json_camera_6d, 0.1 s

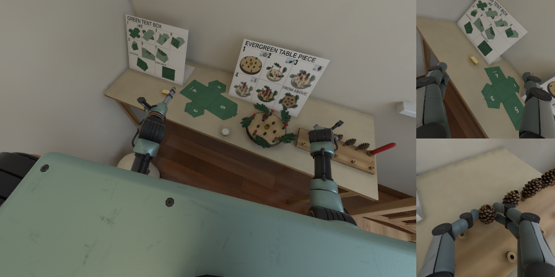R 588 -28 766, 65 -11 75, 58 70 -41, 24, tips 0 -19 145, 12 20 146, -12 24 147. L -211 -172 678, -12 -64 76, 83 -49 -28, 126, tips 0 75 145, 12 -74 147, -12 -74 147. Base. Camera 735, 0 -46 -89
{"right": {"position": [0.588, -0.028, 0.766], "rotation": [0.480, -0.703, -0.524, 0.585, 0.702, -0.407], "gripper": 0.024, "thumb": [0.000, -0.019, 0.145], "index": [0.012, 0.020, 0.146], "middle": [-0.012, 0.024, 0.147]}, "left": {"position": [-0.211, -0.172, 0.678], "rotation": [-0.548, -0.593, -0.590, 0.828, -0.486, -0.279], "gripper": 0.126, "thumb": [0.000, 0.075, 0.145], "index": [0.012, -0.074, 0.147], "middle": [-0.012, -0.074, 0.147]}, "base": [0.000, 0.000, 0.000]}

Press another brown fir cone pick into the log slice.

{"right": {"position": [0.588, -0.030, 0.762], "rotation": [0.481, -0.708, -0.517, 0.585, 0.698, -0.413], "gripper": 0.010, "thumb": [0.000, -0.001, 0.138], "index": [0.012, 0.006, 0.142], "middle": [-0.012, 0.006, 0.141]}, "left": {"position": [-0.211, -0.171, 0.678], "rotation": [-0.547, -0.594, -0.589, 0.828, -0.487, -0.279], "gripper": 0.126, "thumb": [0.000, 0.075, 0.145], "index": [0.012, -0.074, 0.147], "middle": [-0.012, -0.074, 0.147]}, "base": [0.000, 0.000, 0.000]}
